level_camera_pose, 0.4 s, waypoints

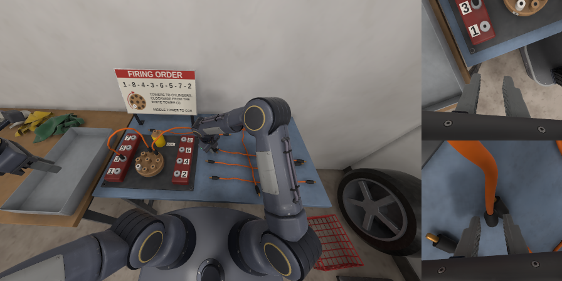R 19 665 443, 27 96 12, 64 -27 72, 28. L -485 388 195, 9 98 18, 88 0 -47, 28. Base. Head 3 53. Camera 700, 0 80 60, 100 0 0
R505666361527596512564473572028 L379597299509598518588500453028 B500500500 E500500

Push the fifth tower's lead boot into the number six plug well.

R505668361526596512564473572028
